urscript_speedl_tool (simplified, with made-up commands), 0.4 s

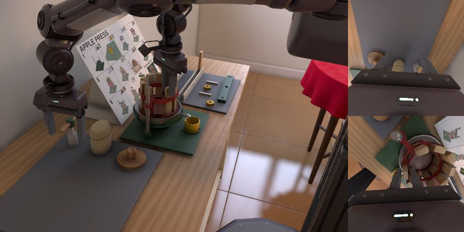R 7 494 908, 0 100 0, -60 0 80, 24. L -251 510 683, 0 100 0, -97 0 24, 74. Base. Camera 663, 3 55 84, 100 -5 0

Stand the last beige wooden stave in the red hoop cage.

right: speedl(in_tool([-0.074, 0.027, -0.096, -0.01, 0.00, -0.09]), a=5)
right: rq_move(199)
left: speedl(in_tool([0.000, 0.000, 0.000, 0.00, 0.00, 0.00]), a=5)
left: rq_move(84)
set_base([0.000, 0.000, 0.000])
